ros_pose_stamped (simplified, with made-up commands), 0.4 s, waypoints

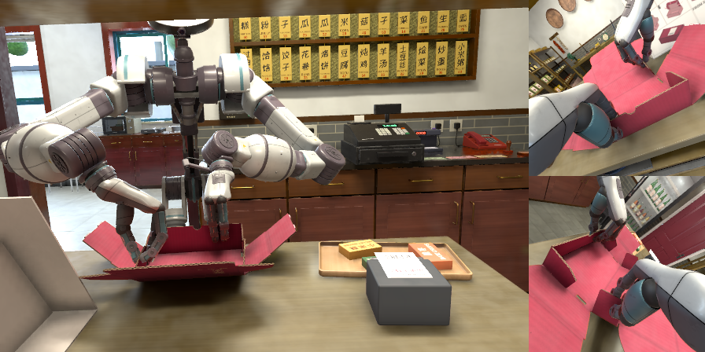R 806 -115 74, 25 -1 -97, 0 100 -1, 0, tips 22 45 153, 36 65 155, 6 62 152. L 654 53 47, 11 -1 -99, -99 5 -11, 0, tips 20 -50 152, 29 -66 154, 5 -69 153. Base. Camera 1620 1 386, -96 18 -19, 19 98 -4
right_pose: {position: {x: 0.8057, y: -0.1152, z: 0.0737}, orientation: {x: -0.002, y: 0.992, z: -0.004, w: 0.128}}
right_gripper: {position: 0.0000}
right_thumb: {thumb_x: 0.0222, thumb_y: 0.0451, thumb_z: 0.1529}
right_index: {index_x: 0.0356, index_y: 0.0649, index_z: 0.1550}
right_middle: {middle_x: 0.0057, middle_y: 0.0620, middle_z: 0.1518}
left_pose: {position: {x: 0.6538, y: 0.0534, z: 0.0474}, orientation: {x: -0.688, y: 0.724, z: -0.040, w: 0.038}}
left_gripper: {position: 0.0000}
left_thumb: {thumb_x: 0.0204, thumb_y: -0.0499, thumb_z: 0.1523}
left_index: {index_x: 0.0287, index_y: -0.0663, index_z: 0.1537}
left_middle: {middle_x: 0.0053, middle_y: -0.0687, middle_z: 0.1531}
base: {forward: 0.0000, left: 0.0000, turn_left: 0.000}

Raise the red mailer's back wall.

right_pose: {position: {x: 0.7776, y: -0.1048, z: 0.0582}, orientation: {x: -0.007, y: 0.983, z: 0.005, w: 0.182}}
right_gripper: {position: 0.0005}
right_thumb: {thumb_x: 0.0249, thumb_y: 0.0725, thumb_z: 0.1419}
right_index: {index_x: 0.0293, index_y: 0.0469, index_z: 0.1470}
right_middle: {middle_x: 0.0068, middle_y: 0.0590, middle_z: 0.1498}
left_pose: {position: {x: 0.6545, y: 0.0532, z: 0.0346}, orientation: {x: -0.688, y: 0.724, z: -0.037, w: 0.034}}
left_thumb: {thumb_x: 0.0243, thumb_y: -0.0738, thumb_z: 0.1422}
left_index: {index_x: 0.0288, index_y: -0.0514, index_z: 0.1475}
left_middle: {middle_x: 0.0059, middle_y: -0.0618, middle_z: 0.1504}
base: {forward: 0.0001, left: 0.0000, turn_left: 0.000}
